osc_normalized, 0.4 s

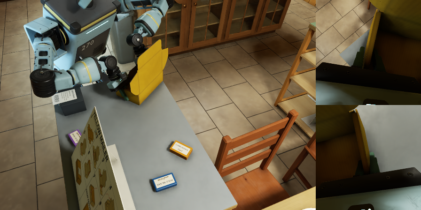R 493 -166 20, 47 3 -88, 5 -100 0, 9. L 483 56 30, 48 3 -88, 7 -100 0, 22. Base. Camera 1179 -841 946, -41 56 -72, 81 58 -1

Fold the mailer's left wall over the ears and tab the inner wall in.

[0.000, 0.000, 0.000, 0.000, 0.000, 0.000, 0.88, -0.001, -0.003, -0.007, 0.000, 0.000, 0.000, 0.90, 0.000, 0.000, 0.000]
